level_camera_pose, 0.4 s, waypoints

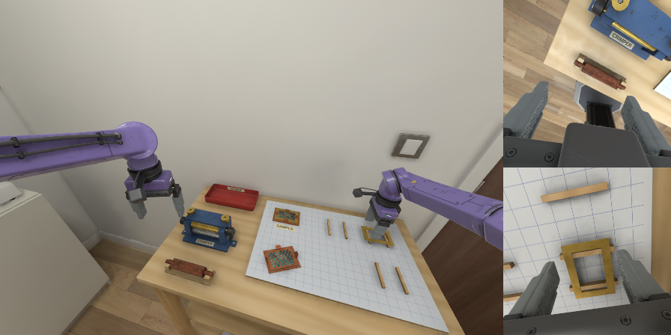R 447 551 455, 0 100 0, 26 0 96, 73. L -249 376 362, 0 100 0, 100 0 6, 94. Base. Camera 1471, 0 54 84, 100 0 0
R612638364500600500526500596073 L438594341500600500600500506094 B500500500

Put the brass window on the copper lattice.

R612645364500600500527500596073
